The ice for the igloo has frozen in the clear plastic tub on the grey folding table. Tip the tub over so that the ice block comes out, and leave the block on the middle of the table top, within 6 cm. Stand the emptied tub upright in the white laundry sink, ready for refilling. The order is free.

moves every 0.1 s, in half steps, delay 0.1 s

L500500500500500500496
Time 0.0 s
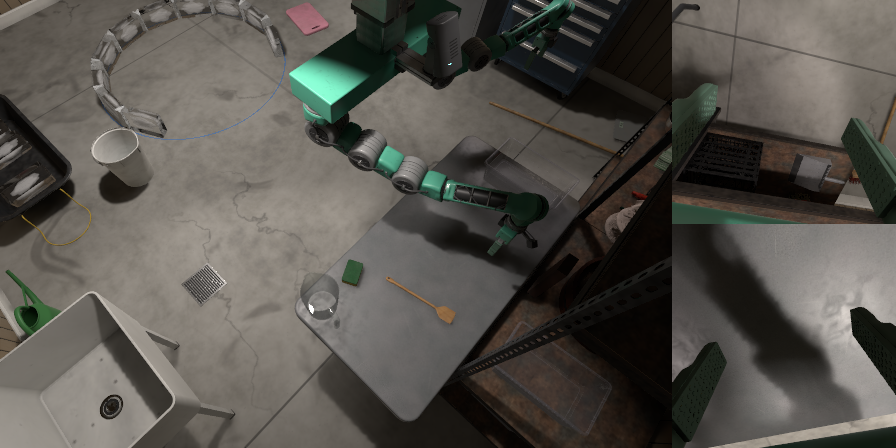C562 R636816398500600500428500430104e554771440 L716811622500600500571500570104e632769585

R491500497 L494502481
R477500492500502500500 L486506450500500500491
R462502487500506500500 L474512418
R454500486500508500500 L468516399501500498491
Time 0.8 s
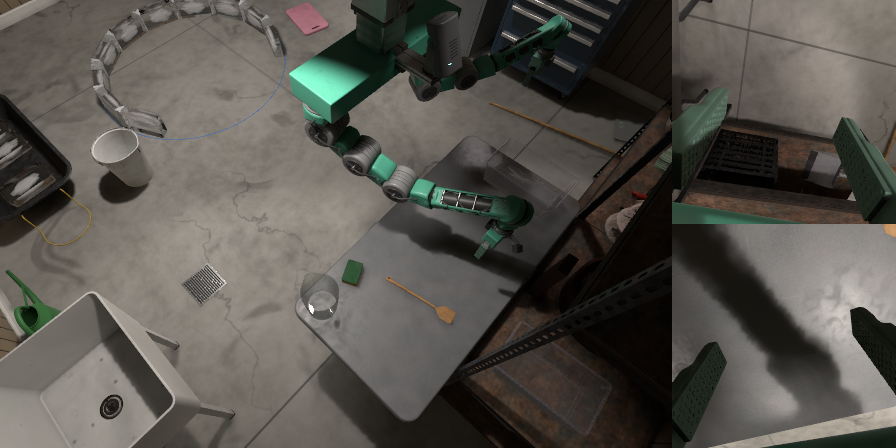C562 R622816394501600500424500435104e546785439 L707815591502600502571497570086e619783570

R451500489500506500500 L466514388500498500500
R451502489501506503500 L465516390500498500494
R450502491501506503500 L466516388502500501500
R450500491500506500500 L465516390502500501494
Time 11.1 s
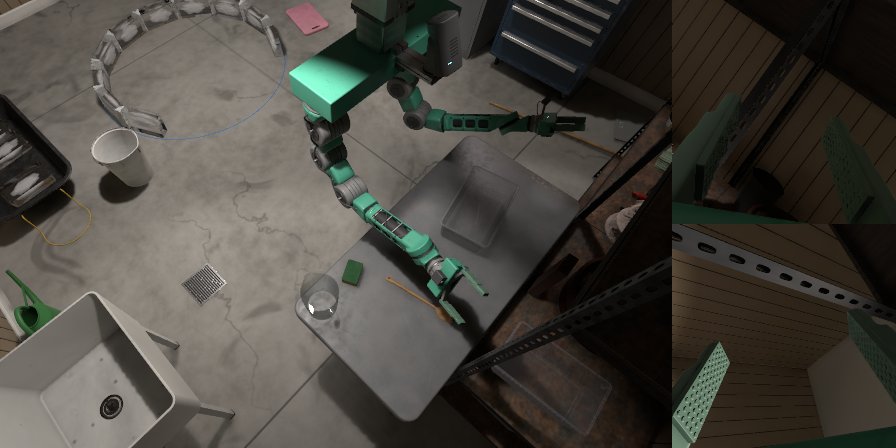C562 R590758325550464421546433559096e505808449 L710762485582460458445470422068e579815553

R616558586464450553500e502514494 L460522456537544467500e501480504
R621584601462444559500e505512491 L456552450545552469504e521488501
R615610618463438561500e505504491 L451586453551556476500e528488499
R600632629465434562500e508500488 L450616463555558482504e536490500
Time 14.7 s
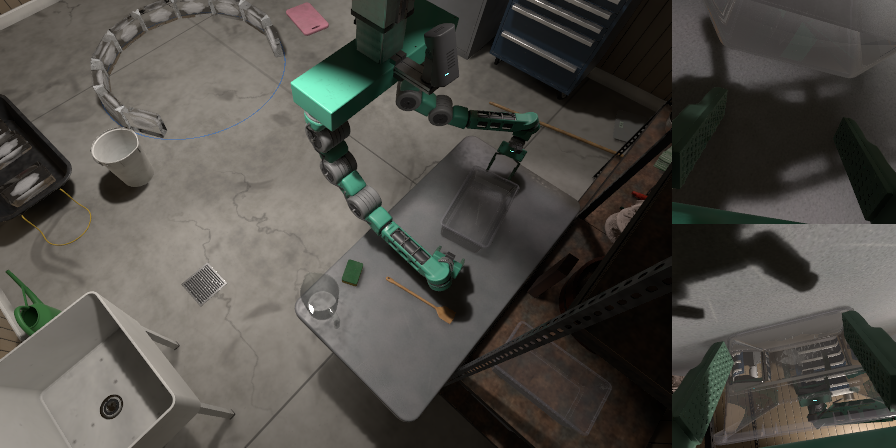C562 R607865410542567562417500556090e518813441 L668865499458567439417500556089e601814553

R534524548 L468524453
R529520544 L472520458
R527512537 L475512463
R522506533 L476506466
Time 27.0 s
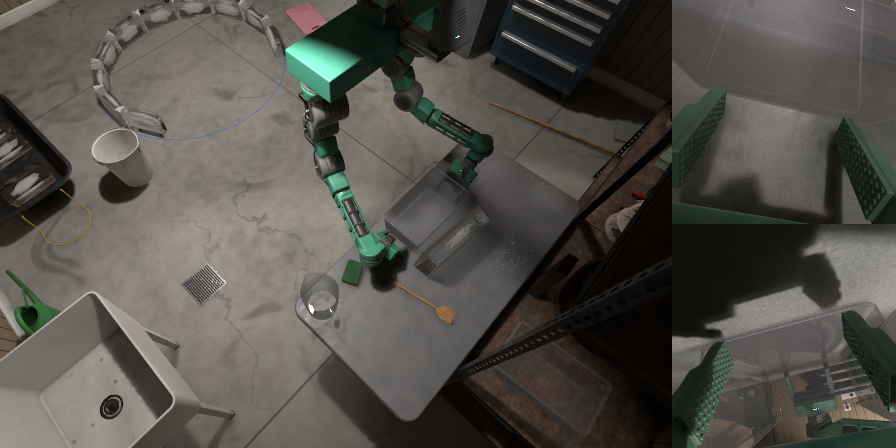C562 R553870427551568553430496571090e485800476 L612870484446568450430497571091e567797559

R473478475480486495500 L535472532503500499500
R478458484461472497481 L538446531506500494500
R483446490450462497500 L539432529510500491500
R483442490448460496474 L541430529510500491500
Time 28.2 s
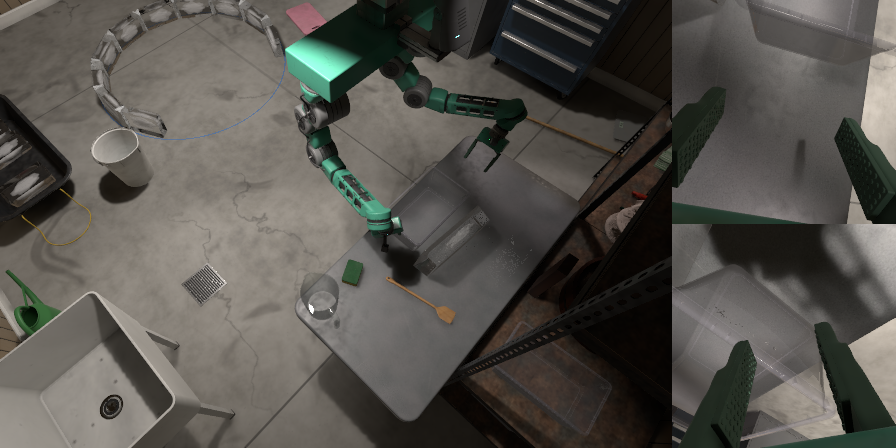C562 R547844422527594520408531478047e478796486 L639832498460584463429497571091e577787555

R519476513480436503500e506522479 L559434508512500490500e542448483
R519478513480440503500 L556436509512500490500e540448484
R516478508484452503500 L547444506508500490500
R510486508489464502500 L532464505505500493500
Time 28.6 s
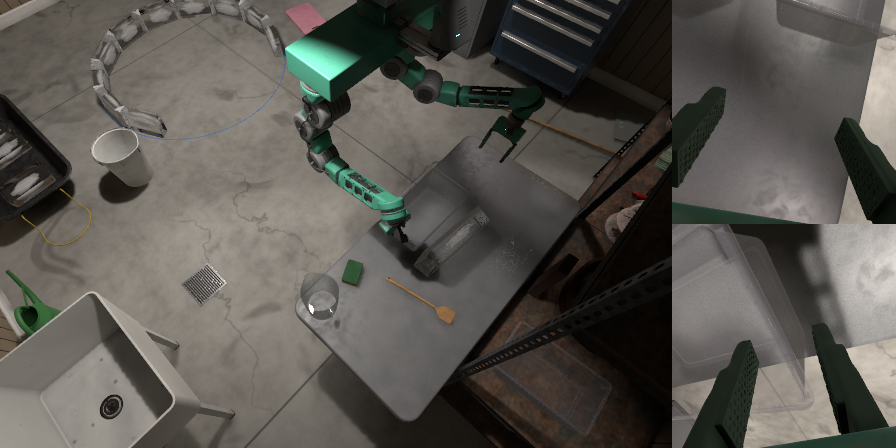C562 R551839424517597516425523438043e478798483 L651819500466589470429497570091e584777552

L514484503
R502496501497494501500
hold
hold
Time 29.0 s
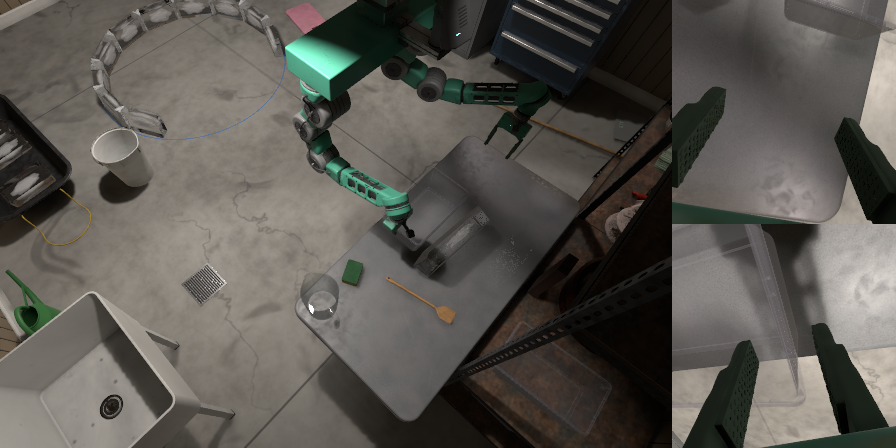C562 R551838424515598514430521431043e479798482 L652817500467590471429497570091e586776552

R501508503e500510500 Le500490500
R506542506
R512578513
R514594515
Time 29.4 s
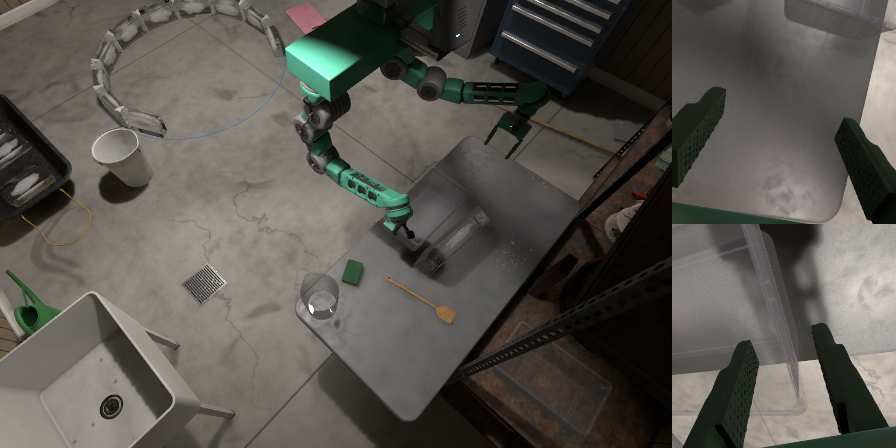C562 R552846426515598515430521432043e478800483 L652817500468590471429497570091e586775552

R514584514
R508552507
hold
R500502500
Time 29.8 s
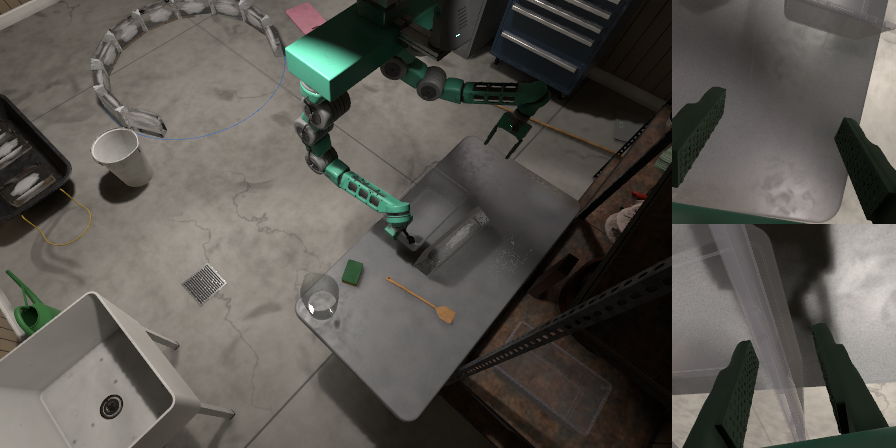C562 R554857427515598514430521432043e477801483 L652817500468590471429497570091e586775552

R500500500500500500460
R500500500500500500460
R500500500500500500460
hold
hold
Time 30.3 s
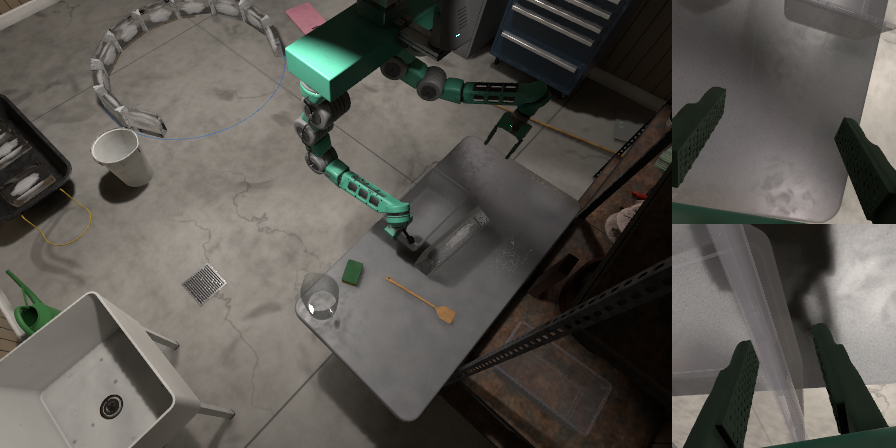C562 R554857427515598514430521432037e477801483 L652817500468590471429497570091e586775552

R500500500500500500462
hold
hold
hold
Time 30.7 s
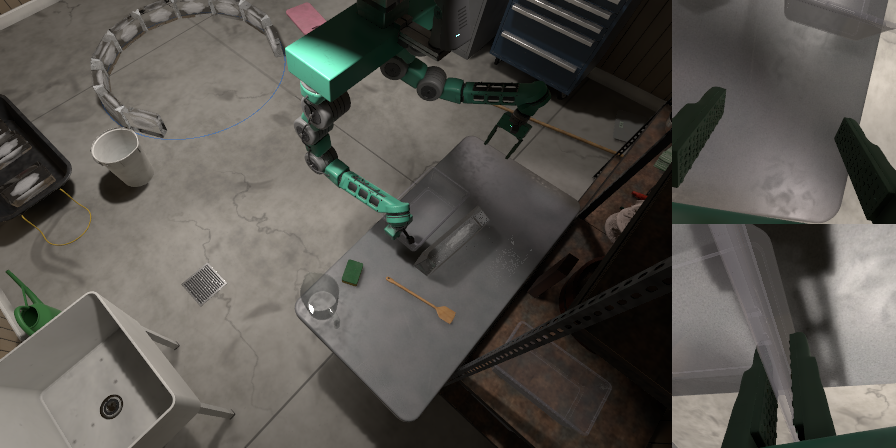C562 R554857427515598514430521432011e477801483 L652817500468590471429497570091e586775552

hold
R500496500
R500482500
R500462500
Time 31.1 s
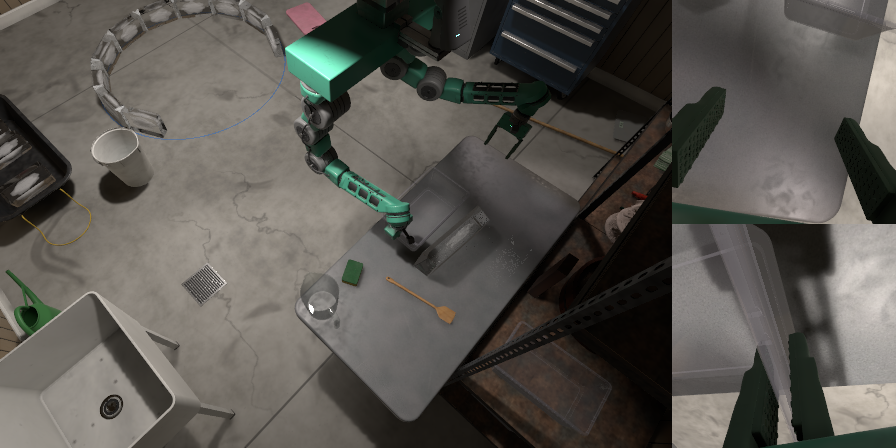C562 R554856428514598514430520432010e477801483 L652817500468590471429497570091e586775552

R502432501
R503408499
R501394498
R500390500
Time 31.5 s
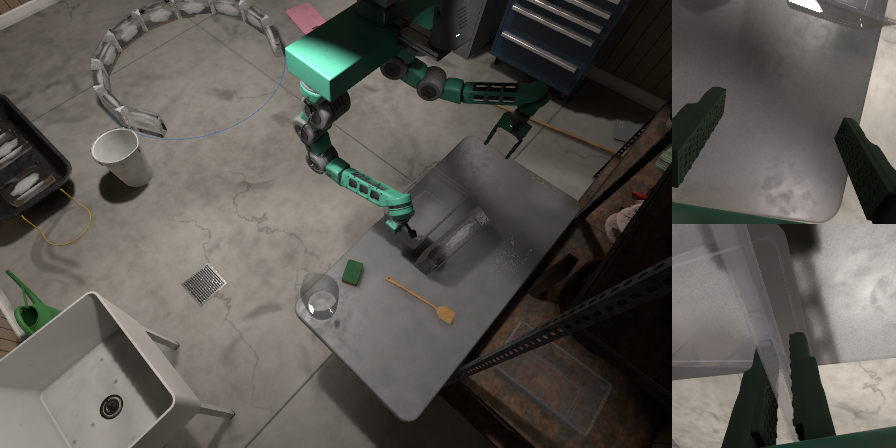C562 R554840427514598514430520431011e478799482 L652817500467590471429497570091e586775552

R500392500
R502394501
R503394499
R501396498
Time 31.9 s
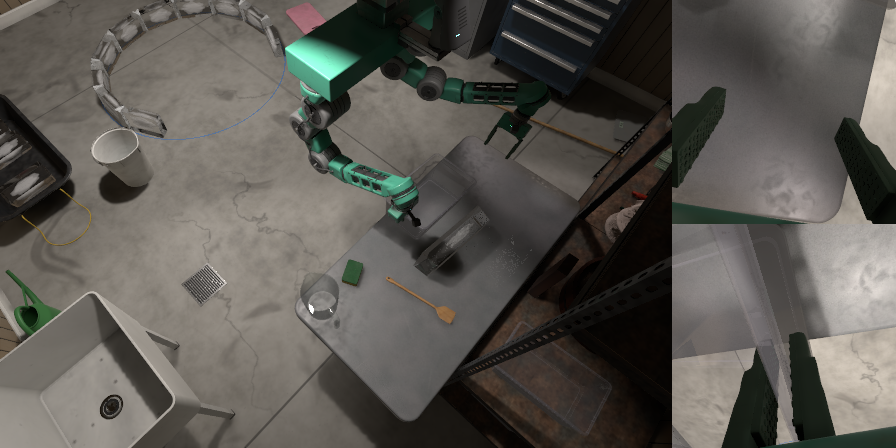C562 R554818428514598514430520431011e482792479 L652817500467590471429497570091e586775552

R500414500
R500434500
R502462501e497456503 Le500502500
Re497478503 Le500504500
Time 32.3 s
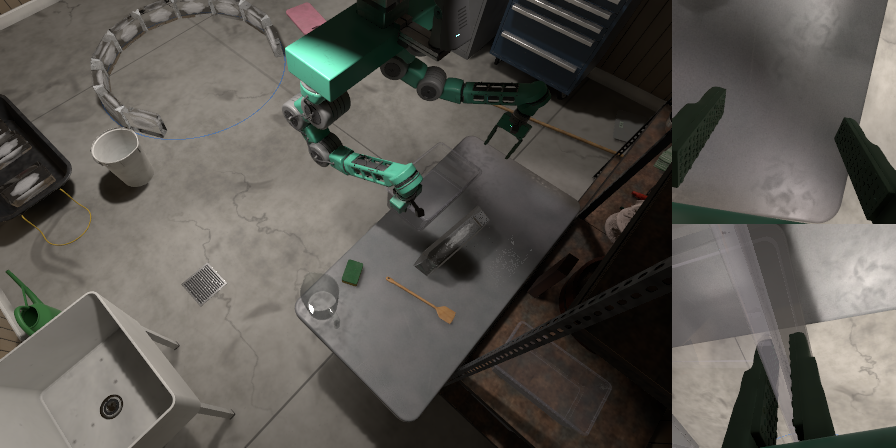C562 R554805427514598514430520432011e482780478 L652817500467590471429497570091e586775552

hold
R503500499501500496500
hold
R500498500
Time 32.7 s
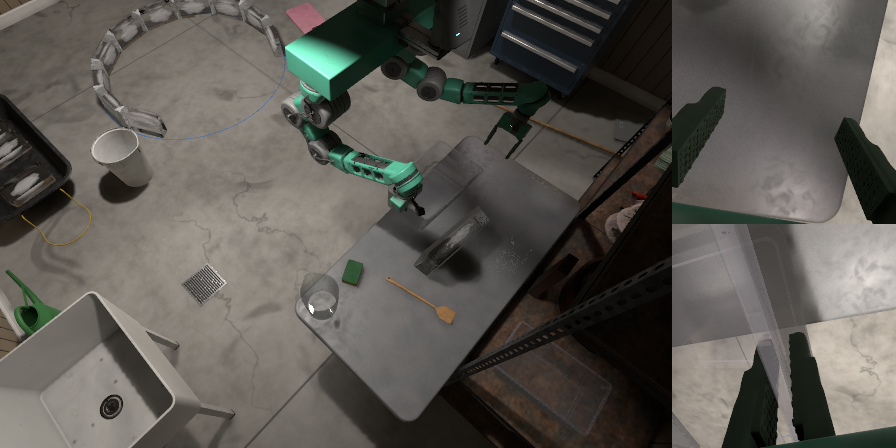C562 R554804427515598514430521432011e482780478 L652817500467590471429497570091e586775552

hold
hold
B499499500
B495496500
B489490500
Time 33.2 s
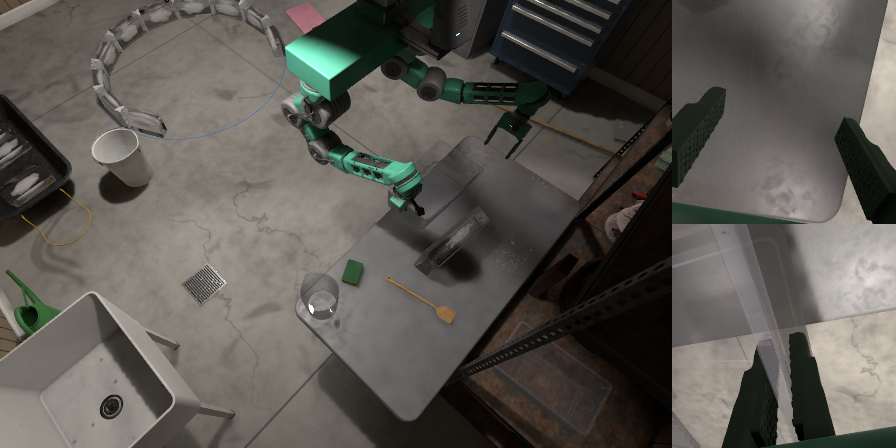C562 R554804427515598514430521432011e481779479 L652817500468590471429497570091e585775552

B482485500
B476479500
B471475500
B466470500
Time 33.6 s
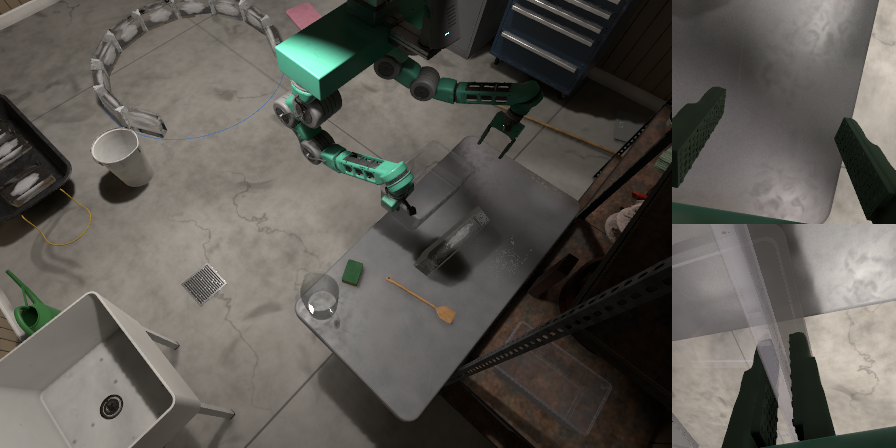C562 R544804428515598514430521432011e469779480 L642817501468590471429497570091e573775553

B461466500
B456462500
B453459501
B450456501
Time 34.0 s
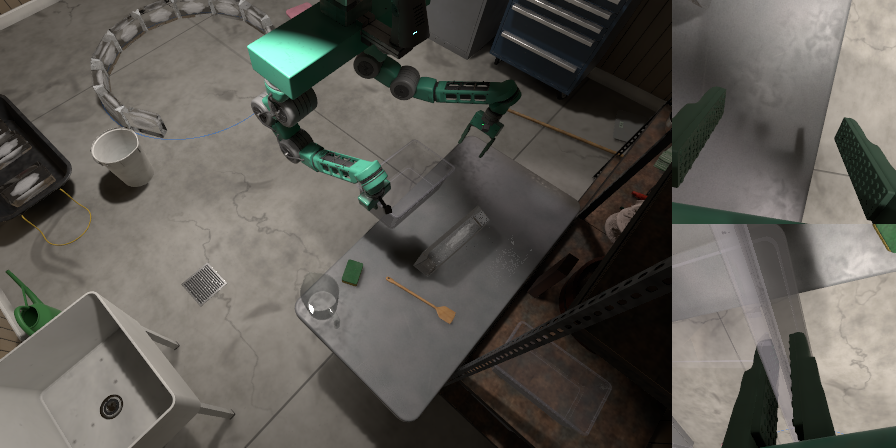C562 R522804430515598514430521432011e446779482 L620817503467590471429497570091e550775555

B447454500
R500500500503500499500 B445452500
B444451500
B444451500
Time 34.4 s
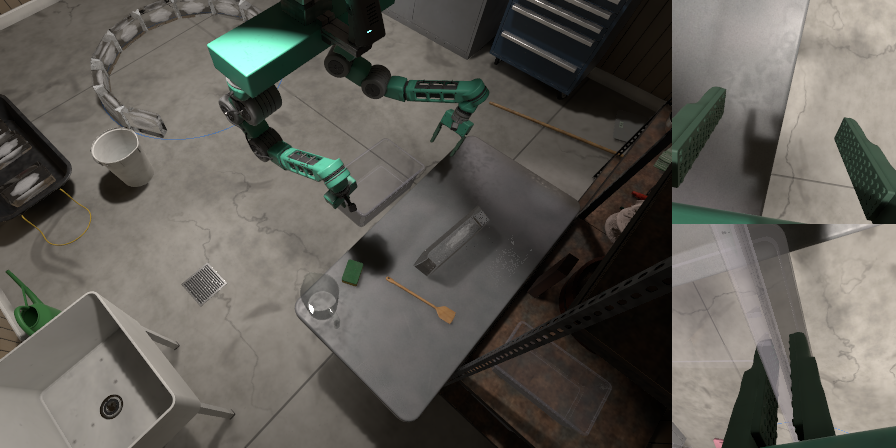C562 R493805433515598515430521432011e416779484 L590817506467590471429497570091e520775557

B443451500
B444452501
B445452501
R500498500 B448454500
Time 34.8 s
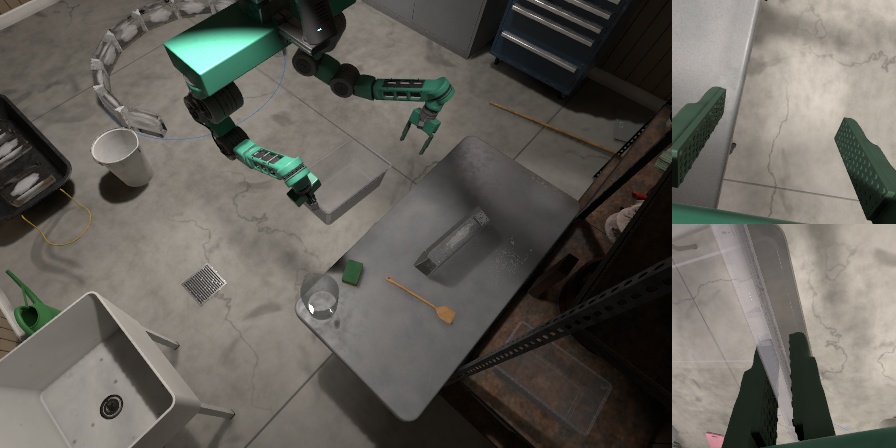C562 R462804435515598515430521432011e386779486 L560817508468590471429497570091e489775560

B451457500
B453460500
B457463500
B461466500
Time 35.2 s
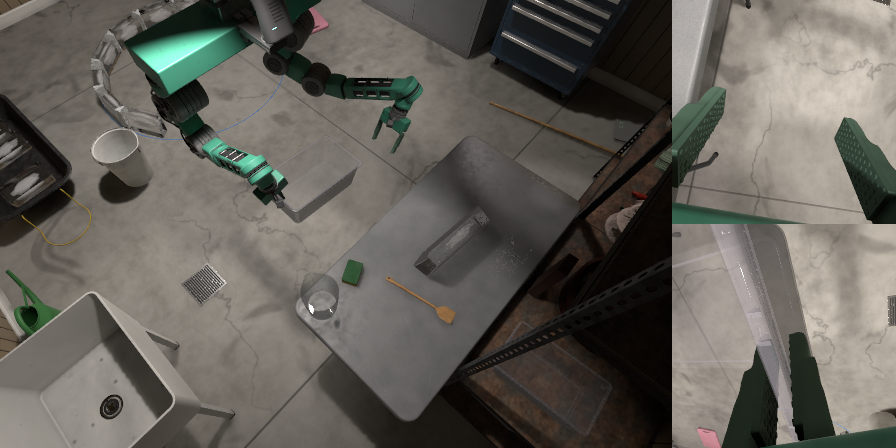C562 R435804437515598515430521432011e360779488 L533817510468590471429497570091e463775562

B467470500
B472475500
B478481500
B483486500
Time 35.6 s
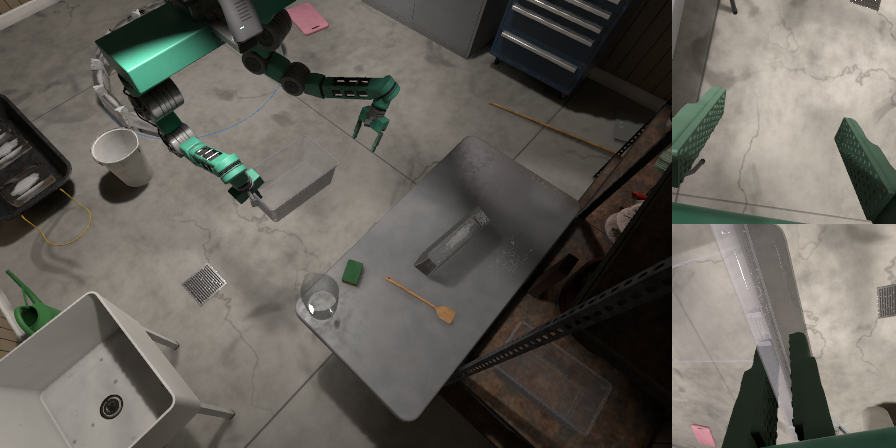C562 R417804438515598515430521432011e343779489 L515817511468590470429497570091e447776563

B489491500
B495496500
B501497497
B507493490
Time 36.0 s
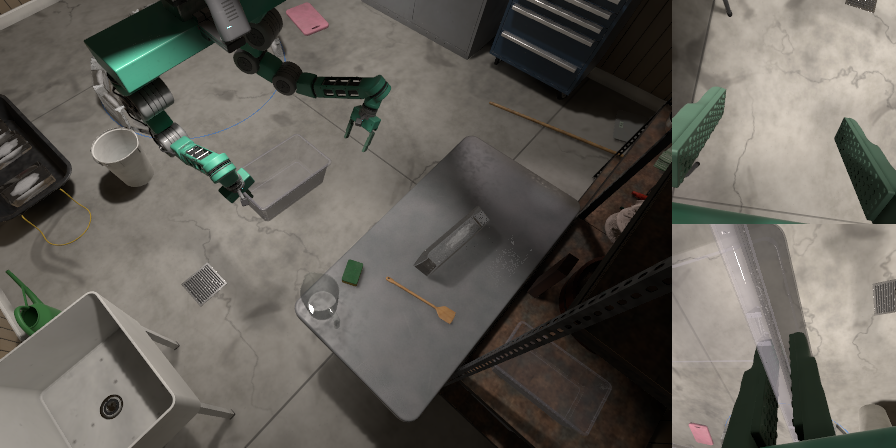C562 R412804439515598515430521432011e340779490 L510817512468590471429497570091e443776563

B513486481
B517480473
B522475465
L500500500 B526469457
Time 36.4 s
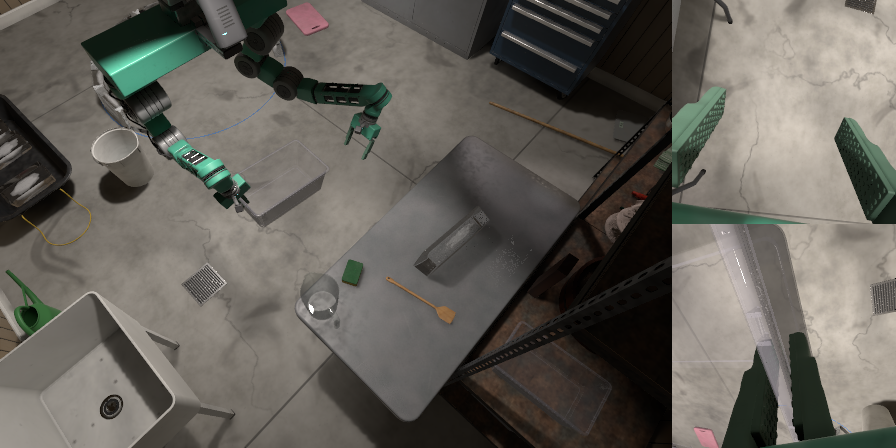C562 R406804429516598514426521436011e336779483 L508817496466590472433497574091e445775549

B531464450
B535459443
B538455438
B540450433
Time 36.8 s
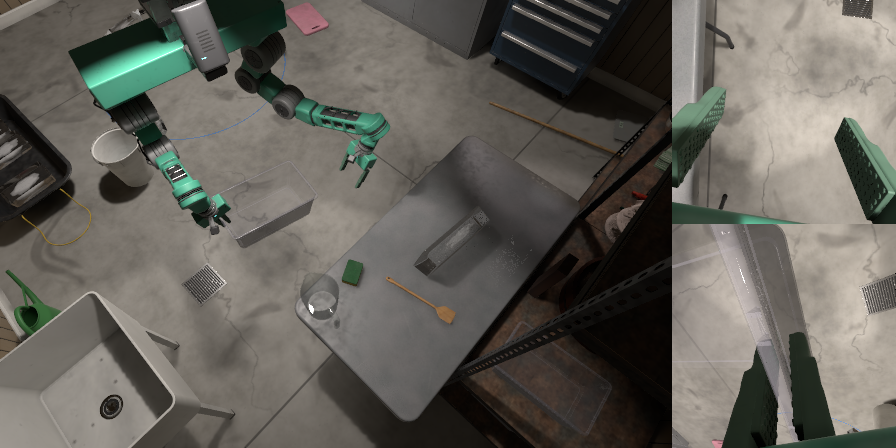C562 R389804407518598511418521448011e327779470 L500817458462590478445497583091e445775518

B543447429
B545445425
B546443422
B546442421
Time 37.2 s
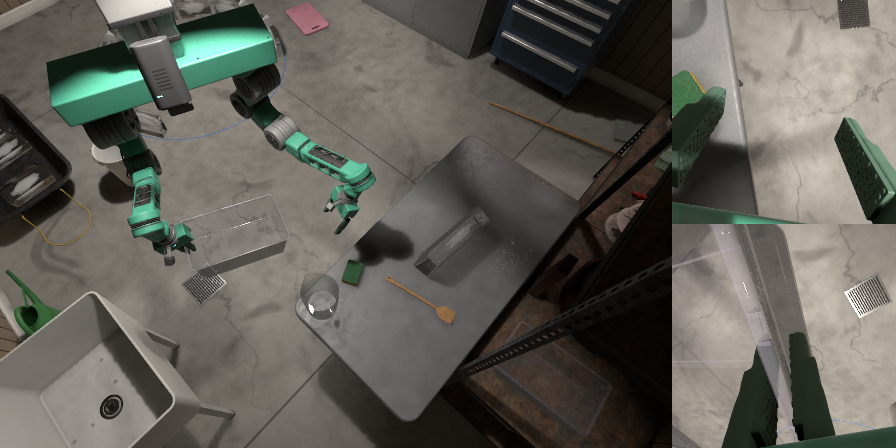C562 R360804381520598507408521466011e312779455 L479817408458590486463497593091e437775477

B547441421
L498500499500500500500 B547442421
B546443423
B546444424
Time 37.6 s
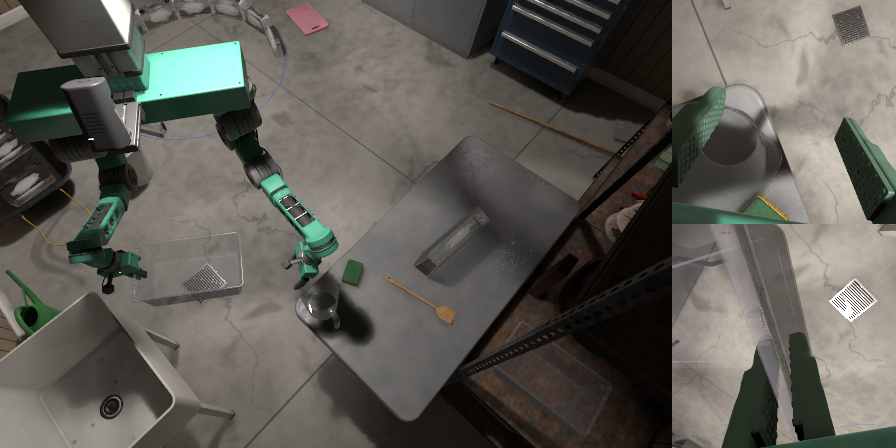C562 R322804360521598503403521487011e292779443 L445817359456590496486497599091e419775435

B544446427
B542450431
B539453436
B536457441
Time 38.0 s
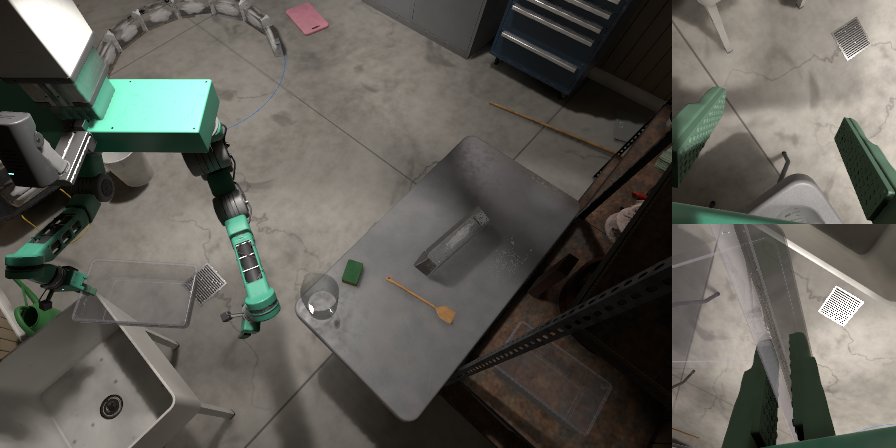C562 R285804348521598498403521508011e273779436 L404817322457590506506497600091e396775403

B532462447
B528467454
B523473462
B519478469
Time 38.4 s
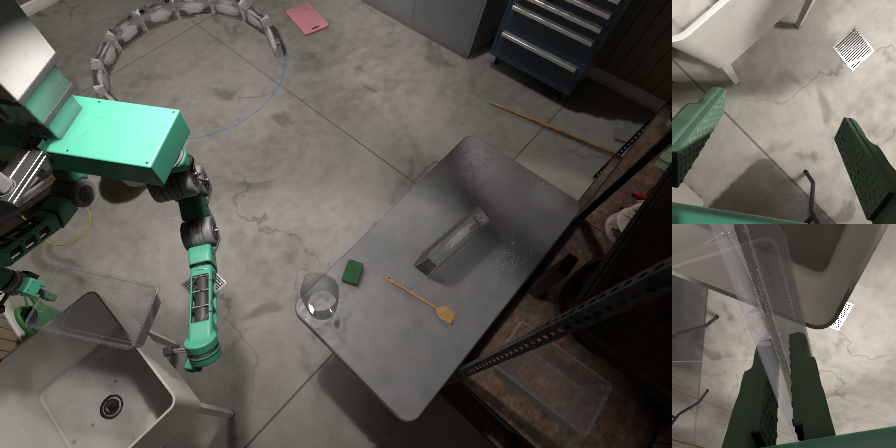C562 R257804345521598495405521522011e259779434 L371817302458590512521497598091e377775384

B514484477
B509490486
hold
hold
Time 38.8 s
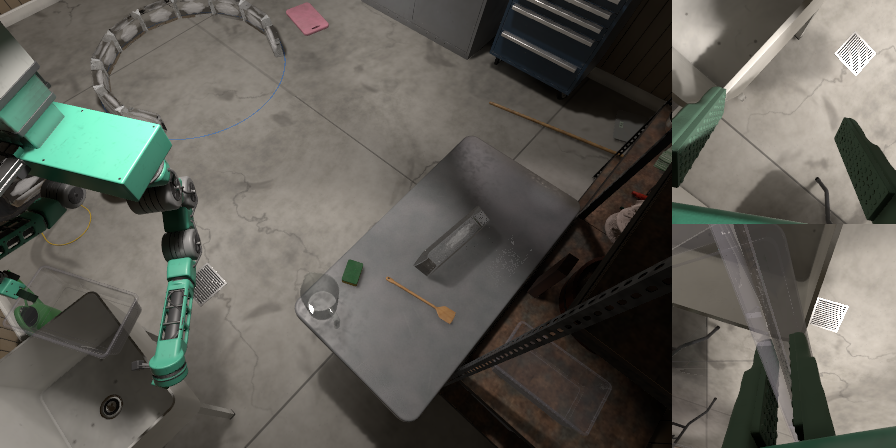C562 R245804345520598494406521527011e255779433 L357817295459590514527497596091e370775379

hold
R503504473501510498500 B500500499
R507510445499520497500e491498465
R512518413498530499500e487498447
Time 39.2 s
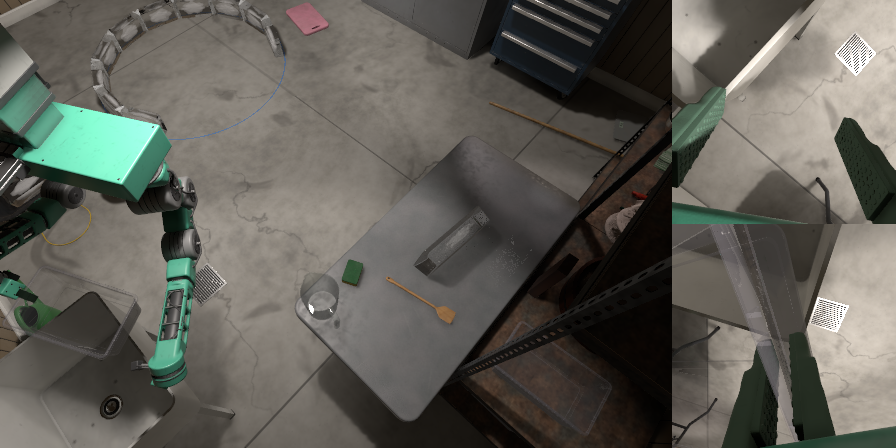C562 R246805342520598494408521532011e254779430 L358817296459590514526497596091e370775379

R515522399498534499500
R516524391498538499500
R516524391497538497500
R512534400497534497500
